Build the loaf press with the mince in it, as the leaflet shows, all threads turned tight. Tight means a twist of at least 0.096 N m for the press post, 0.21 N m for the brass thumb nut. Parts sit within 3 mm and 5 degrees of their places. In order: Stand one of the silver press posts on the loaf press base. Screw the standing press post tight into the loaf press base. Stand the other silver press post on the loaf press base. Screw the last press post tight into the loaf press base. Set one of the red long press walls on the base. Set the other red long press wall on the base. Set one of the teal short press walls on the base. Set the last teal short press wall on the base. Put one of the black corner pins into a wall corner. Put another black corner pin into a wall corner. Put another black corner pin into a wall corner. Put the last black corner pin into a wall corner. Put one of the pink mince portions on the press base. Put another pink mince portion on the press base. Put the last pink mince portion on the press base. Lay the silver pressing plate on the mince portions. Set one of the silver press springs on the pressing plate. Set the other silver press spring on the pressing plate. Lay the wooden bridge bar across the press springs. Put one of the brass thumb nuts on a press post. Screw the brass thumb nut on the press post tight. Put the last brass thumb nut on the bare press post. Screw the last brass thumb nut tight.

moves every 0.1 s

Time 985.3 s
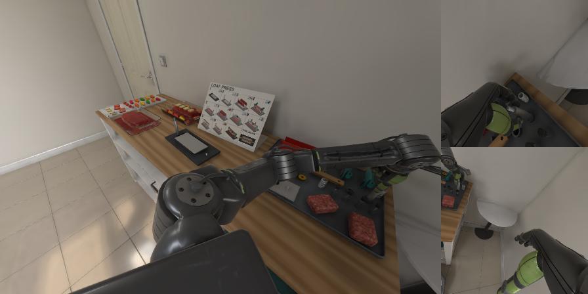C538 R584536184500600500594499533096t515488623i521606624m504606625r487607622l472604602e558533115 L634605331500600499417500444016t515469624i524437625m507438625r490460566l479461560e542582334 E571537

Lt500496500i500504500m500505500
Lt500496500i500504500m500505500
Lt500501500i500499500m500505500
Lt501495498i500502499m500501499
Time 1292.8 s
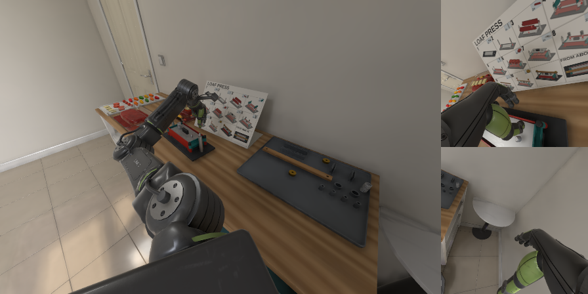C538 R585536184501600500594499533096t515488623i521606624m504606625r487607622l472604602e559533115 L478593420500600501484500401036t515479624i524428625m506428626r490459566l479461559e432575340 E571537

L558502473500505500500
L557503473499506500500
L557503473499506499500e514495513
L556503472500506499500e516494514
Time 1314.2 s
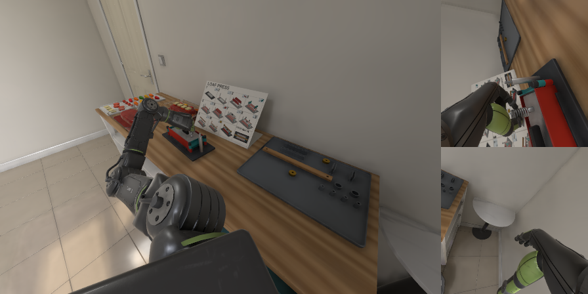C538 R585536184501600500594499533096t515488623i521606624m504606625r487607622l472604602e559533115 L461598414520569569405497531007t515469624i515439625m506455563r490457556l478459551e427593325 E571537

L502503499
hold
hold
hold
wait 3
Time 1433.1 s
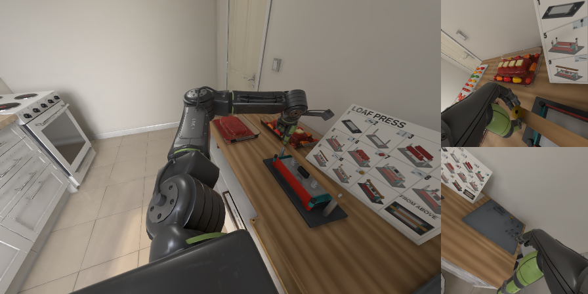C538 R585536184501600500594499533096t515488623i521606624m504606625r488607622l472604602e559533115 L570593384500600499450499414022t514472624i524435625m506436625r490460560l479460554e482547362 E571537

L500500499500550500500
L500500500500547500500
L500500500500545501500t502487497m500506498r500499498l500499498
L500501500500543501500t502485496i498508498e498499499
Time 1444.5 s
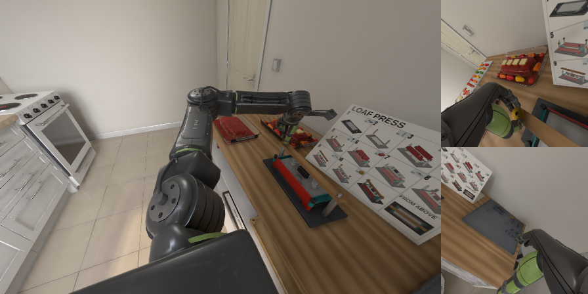C538 R585537184501600500594499533096t515488623i521606624m504606625r488607622l472604602e559533115 L570593385500600500462500407021t515474624i524438626m504438625r490457556l478458551e484547362 E571537

L501499499499524500500
L502499499499523500500
L502500499500523500500e487502499
L502500499500523500500t502464486m501514493
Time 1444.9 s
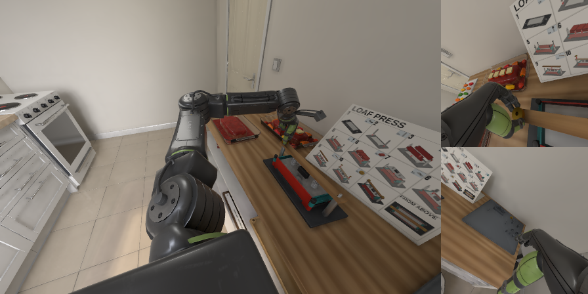C538 R585536184501600500594499533096t515488623i521606624m504606625r488607622l472604602e559533115 L571593385500600500433500426021t518474625i522438626m504439625r490457556l478458551e478550362 E571537

L501500499500523500500
L501500499500523500500t498464485
L501500499500522500500
L501500499500517500500t497465486
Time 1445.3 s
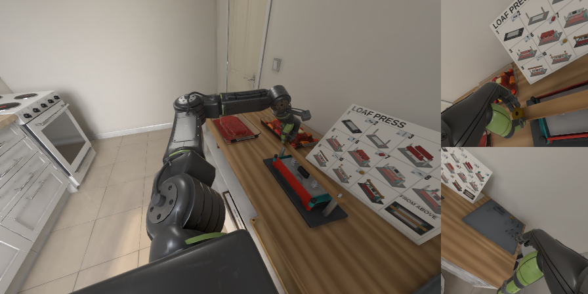C538 R585536184501600500594499533096t515488623i521606624m504606625r488607622l472604602e559533115 L571593385500600500412500453020t519474624i523438626m505439625r490457556l478458551e474552362 E571537

L502500499499512500500
L501499499500498500500t496465486
hold
Lt495464486
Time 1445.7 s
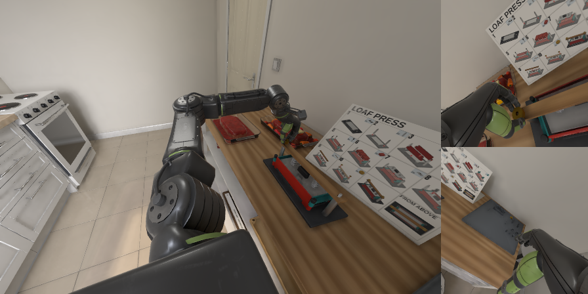C538 R585536184501600500594499533096t515488623i521606624m504606625r488607622l472604602e559533115 L571592385501600501410501456020t518474625i523438626m505439625r490457556l478458551e474552362 E571537

hold
hold
L500499499500509500500
L500499499500516500500
L500499499500512500500t496464485m500513494
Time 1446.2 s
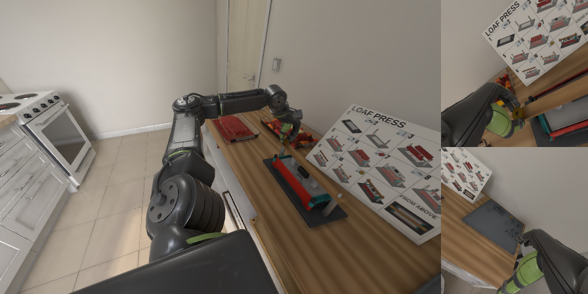C538 R585536184501600500594499533096t515488623i521606624m504606625r488607622l472604602e559533115 L571592385501600501406501466020t517474625i523438626m505439625r490457556l478458551e473552362 E571537

hold
hold
L500500499500509501500
L500500499500517501500
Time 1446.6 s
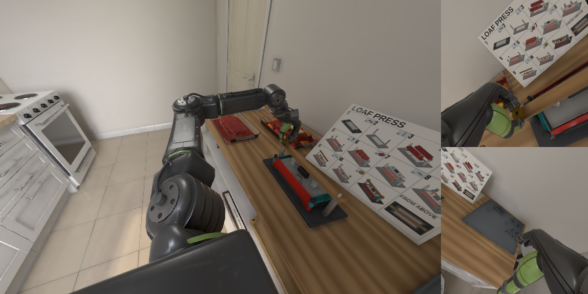C538 R585536184501600500594499533096t515488623i521606624m504606625r488607622l472604602e559533115 L571592385501600501404501471020t516474624i523438626m505439625r490457556l478458551e474552362 E571537

L500500499500513500500
Lt495465485
hold
hold
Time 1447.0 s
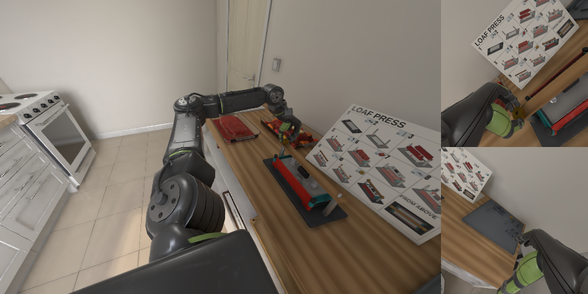C538 R585536184501600500594499533096t515488623i521606624m504606625r488607622l472604602e559533115 L571592385501600501401501485020t516474624i523437626m505440625r490457556l478458551e474552362 E571537

L500500498500506501500
L500500498500510501500
L500500498500508501500
hold
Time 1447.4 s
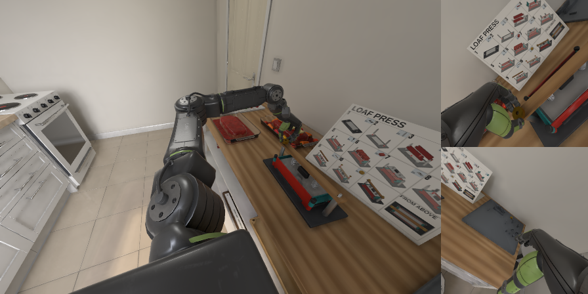C538 R585536184501600500594499533096t515488623i521606624m504606625r488607622l472604602e559533114 L571592384501600501400501494020t516474624i523437626m504440625r490457556l478458551e475552362 E571537

Lt494465485
hold
Lt498474491i499515495m501510496
L500500499t498491498i500505499m501503499
L500498500t500501500i500499500m500499500
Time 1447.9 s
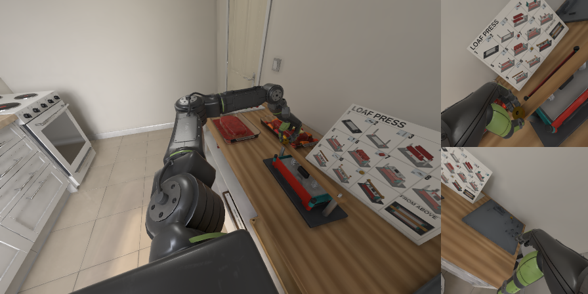C538 R585536184501600500594499533096t515488623i521606624m504606625r488607622l472604602e559533114 L571592385501600501400501494021t517474624i524437626m505439625r490457556l478458551e475552362 E571537

L501489499500500500500t499503500i499497500m499497500
L502479499500499500500t499504500i499495500m499495500
L509474500500494500500t499509499i500489499m500488500r500502504l500502504
L519476501500487500500t499505499i501491499m501489500r500501504l500501503
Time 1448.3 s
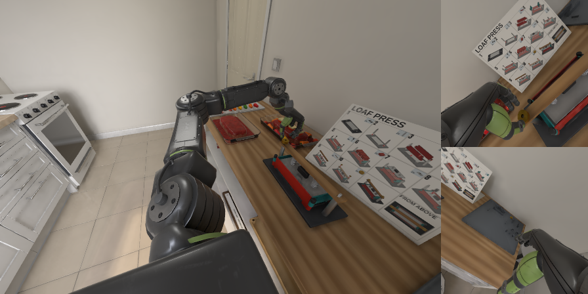C538 R585536184501600500594499533096t515488623i521606624m504606625r488607622l472604602e559533115 L572586385501600500400501490032t516479624i523431626m504433625r490458556l478459551e477550362 E571537

L529482502500479500500t499502500m502493500r500502507l501502506e525479498
L535488503500475500500i501499500r500500504
L534492503501476500500r500500504l500500503
L528496502501480500500t500499500r500500502l500500502
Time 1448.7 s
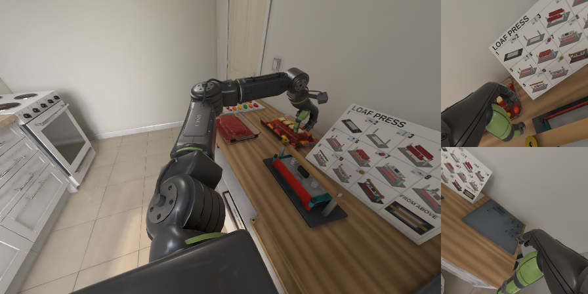C538 R585536184501600500594499533096t515488623i521606624m504606625r488607622l472604602e558533115 L586580386500600500409500459041t515482624i524425625m506426625r490459563l478461557e490541361 E571537

L515498501500488499500r500500502
L503499500500496499500
Lr500501501l501500501
Lr500501501
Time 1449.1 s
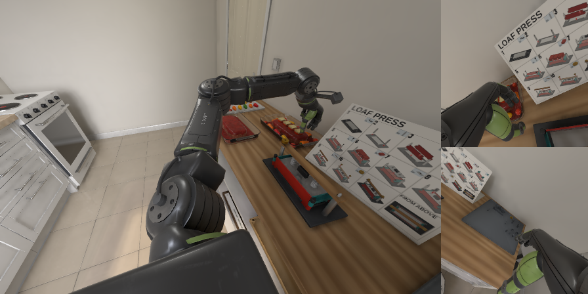C538 R585536184500600500594499533096t515488623i521606624m504606625r488607622l472604602e558533115 L589580387500600500414500449040t515481624i524426625m506426625r490459565l478461559e494540360 E571537

hold
L500499499r500500501
B500497497
B502486488
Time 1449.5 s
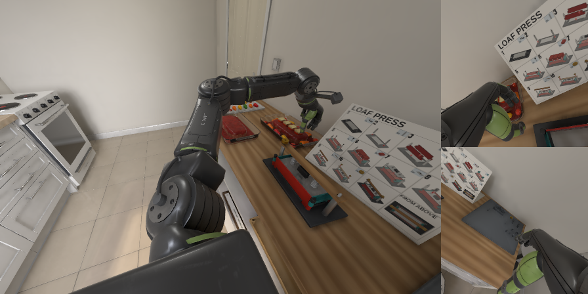C538 R585536184501600500594499533096t515488623i521606624m504606625r488607622l472604602e558533114 L589580387500600500414500449040t515481624i524426625m506426625r490460566l479461559e494540359 E571537

B503472476
B504459465
B505449456
B505444452
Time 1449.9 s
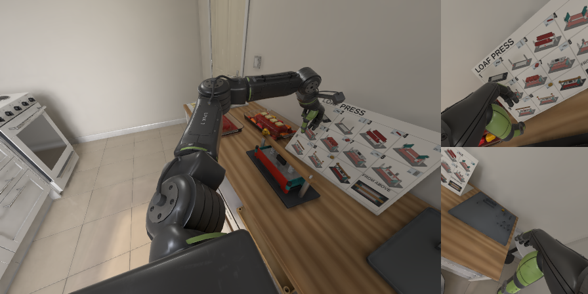C538 R585536183501600500594499533096t515488623i521606624m504606625r488607622l472604602e558534108 L590580385500600500414500449040t515481624i524426625m506426625r490460566l479461559e499539355 E571537

B505444452
B504449456
B504457462
B503470473
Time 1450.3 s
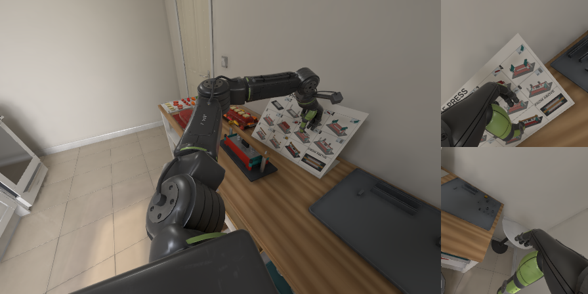C537 R584537184500600501594500533096t515488623i521606624m504606625r487607622l472604602e557533113 L589580387500600501414500449040t515481624i524426625m506426625r490460566l479461559e495540359 E571537

B501484485
B501492493
B505487488
B510474477
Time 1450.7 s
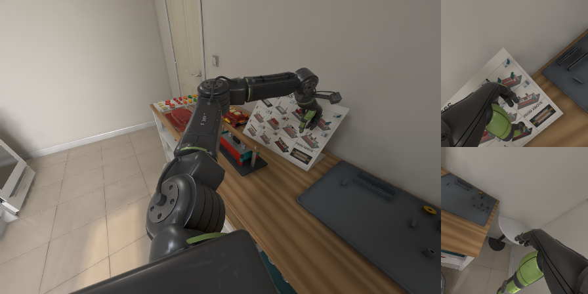C538 R584536185501600500594499533096t515488623i521606624m504606625r488607622l472604602e560532114 L589580387501600500414500449040t515481624i524426625m506426625r490460566l479461559e495540359 E571537

B515460465
B518450457
B520445453
B519445453
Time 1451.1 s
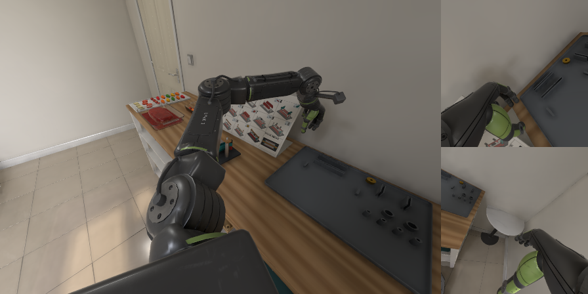C538 R585537183500600501594500533096t515488623i521606624m504606625r487607622l472604602e557534114 L590580385500600501414500449040t515481624i524426625m506426625r490460566l479461559e493539360 E571537

B517450457
B514459463
B511471474
B506485487
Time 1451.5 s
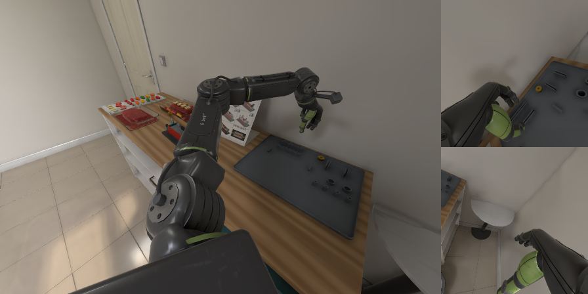C537 R584537185500600501594499533096t515488623i521606624m504606625r487607622l472604602e557533116 L589580387500600501414500449040t515481624i524426625m506426625r490460566l479461559e492540361 E571537

hold
hold
hold
hold
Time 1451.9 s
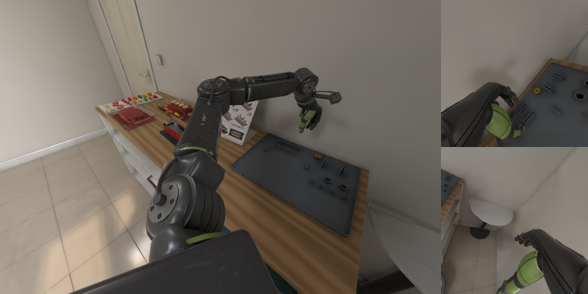C538 R584536185501600500594499533096t515488623i521606624m504606625r488607622l472604602e558532115 L589580387500600500414500449040t515481624i524426625m506426625r490460566l479461559e493540360 E571537

hold
hold
hold
hold
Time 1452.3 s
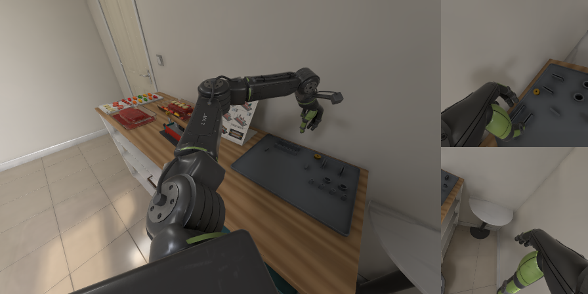C538 R585536184500600500594500533096t515488623i521606624m504606625r487607622l472604602e558533115 L589580387500600500414500449040t515481624i524426625m506426625r490460566l479461559e493540360 E571537

hold
L500500500
L507506500500498500500
L515514500500495500500
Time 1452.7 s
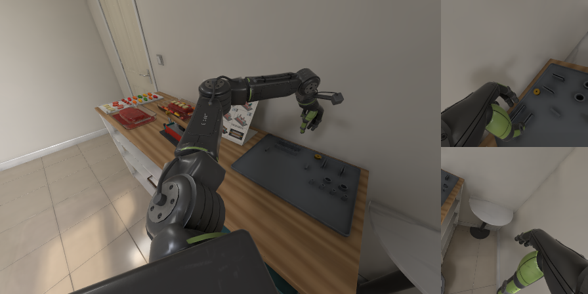C538 R585536184501600500594499533096t515488623i521606624m504606625r488607622l472604602e559533115 L590581387500600500414500449040t515481624i524426625m506426625r490460566l479461559e495540360 E571537

L524524501500492500500
L530531502501490500500
L533535502501490500500
L534536503501489499500
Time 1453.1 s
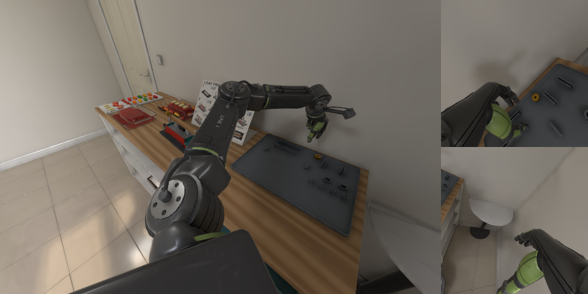C538 R585536184501600500594499533096t515488623i521606624m504606625r488607622l472604602e558533115 L603594388499600500422499437040t515481624i524426625m506426625r490460566l479461559e509542357 E571537

L532536503500489499500e543512485
L529534502500490499500
L522528501501493499500
L514522501501495500500
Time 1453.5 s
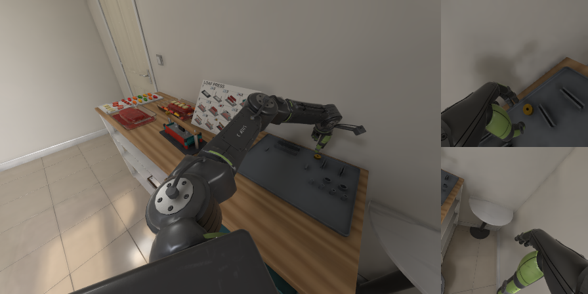C538 R584536184500600500594499533096t515488623i521606624m504606625r488607622l472604602e558533115 L616610389500600499432500427040t515481624i524426625m506426625r490460566l479461559e525548351 E571537

L506511501
hold
hold
hold
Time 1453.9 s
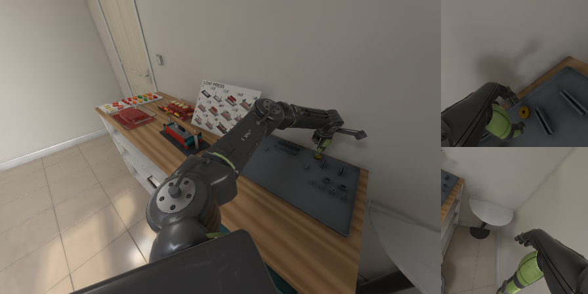C538 R584536184501600500594499533096t515488623i521606624m504606625r488607622l472604602e558533115 L617613389500600500434500425040t515481624i524426625m506426625r490460566l479461559e529551349 E571537

L501507500
L503516500t500495500i500505500m500504500
L502520499
L500517500i500505500m500504500
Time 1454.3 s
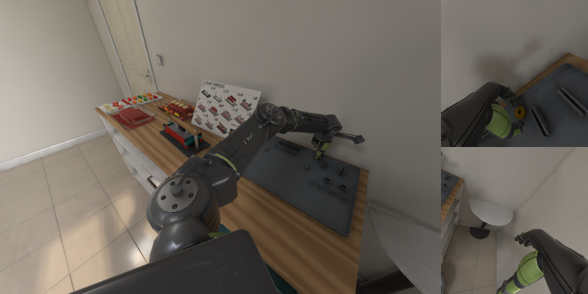C538 R585536184500600500594499533096t515488623i521606624m504606625r488607622l472604602e558533115 L619619389500600500434500425033t515478624i524429625m506429625r490460566l479461559e530554348 E571537

L499509500t500496500i500505500m500504500
Lt500496500i500504500m500504500
Lt500496500i500505500m500504500
Lt500496500i500499500m500504500
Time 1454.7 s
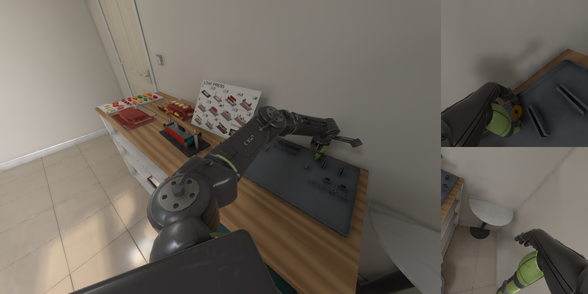C538 R584536184500600500594499533096t515488623i521606624m504606625r488607622l472604602e558533115 L619621390500600500434500425026t515474624i524433625m506433625r490460566l479461559e531556348 E571537

Lt500501500m500504500
Lt500499500i499502500m501500500
Lt500494498i499505499m500501499r500500499
L498500499t501488498i499507499m500503499r500500497l500500498
